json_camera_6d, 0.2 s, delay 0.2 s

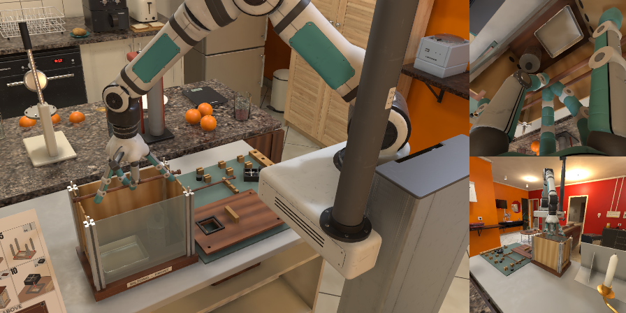R -272 70 1122, -5 85 53, -52 -47 71, 5, tips 0 -10 146, 95 -31 143, 6 9 147, -6 9 147, -100 -32 140. Base. Camera 935, 5 -85 -53
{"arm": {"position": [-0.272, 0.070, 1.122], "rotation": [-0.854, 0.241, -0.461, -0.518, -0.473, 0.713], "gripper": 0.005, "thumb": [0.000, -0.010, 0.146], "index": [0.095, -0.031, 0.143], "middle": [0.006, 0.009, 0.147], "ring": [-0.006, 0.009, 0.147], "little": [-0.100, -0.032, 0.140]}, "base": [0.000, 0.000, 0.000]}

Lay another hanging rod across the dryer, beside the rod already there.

{"arm": {"position": [-0.273, 0.072, 1.123], "rotation": [-0.854, 0.218, -0.472, -0.515, -0.475, 0.714], "gripper": 0.000, "thumb": [0.000, 0.002, 0.139], "index": [0.100, -0.032, 0.140], "middle": [-0.001, -0.002, 0.140], "ring": [0.002, -0.002, 0.140], "little": [-0.100, -0.032, 0.140]}, "base": [0.000, 0.000, 0.000]}
